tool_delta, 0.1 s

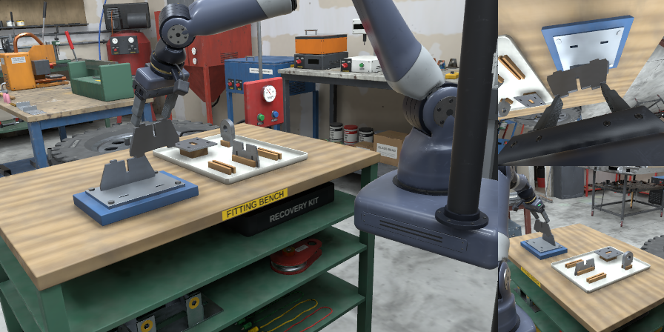R -230 193 999, -40 85 34, -64 1 -76, 76. Base. Camera 393, -2 31 95, 100 5 0

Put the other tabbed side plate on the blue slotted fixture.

R507536513507501513490 B500500500
